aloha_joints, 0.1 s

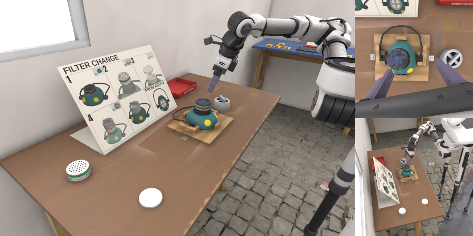R joints 83 108 -69 132 -77 82 40, 624 -62 987, 31 -1 -95, 24 -97 8, 90. Torso joints 562. Base. Camera 302 644 1280, 49 -71 -51, -82 -58 2
[1.440, 1.892, -1.203, 2.300, -1.343, 1.434, 0.691, 0.81, 0.562, 0.000, 0.000, 0.000]

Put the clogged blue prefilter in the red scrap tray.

[1.367, 1.885, -1.177, 2.376, -1.418, 1.430, 1.085, 0.81, 0.562, 0.000, 0.000, 0.000]
